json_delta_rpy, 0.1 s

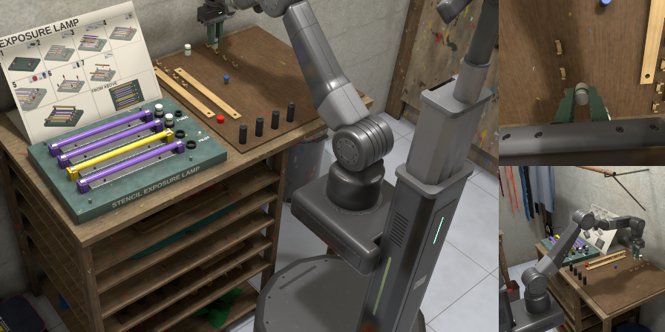R 749 -35 95, 1 0 -100, -1 100 0, 19. Base. Camera -714 1057 1135, 57 -50 -65, -62 -78 5

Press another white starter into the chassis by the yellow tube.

{"arm": {"position": {"x": -18.2, "y": 15.0, "z": 1.5}, "grip": 0.00}}
